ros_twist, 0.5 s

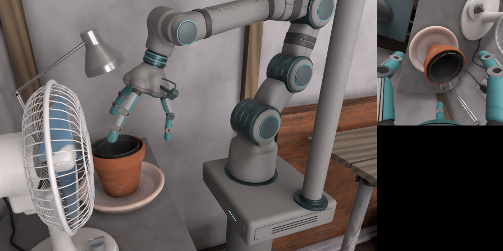R 384 -34 203, 36 -3 -93, 93 -9 37, 184, tips 0 -103 179, 92 54 178, -95 54 177. Camera 457 674 506, -29 -87 -40, -95 32 -1

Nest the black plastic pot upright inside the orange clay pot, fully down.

twist: {linear: {x: -0.030, y: 0.003, z: 0.081}, angular: {x: 0.00, y: 0.00, z: 0.00}}
gripper: {position: 0.184}
thumb: {thumb_x: 0.000, thumb_y: -0.002, thumb_z: 0.001}
index: {index_x: 0.000, index_y: 0.000, index_z: 0.000}
middle: {middle_x: 0.002, middle_y: -0.001, middle_z: 0.002}
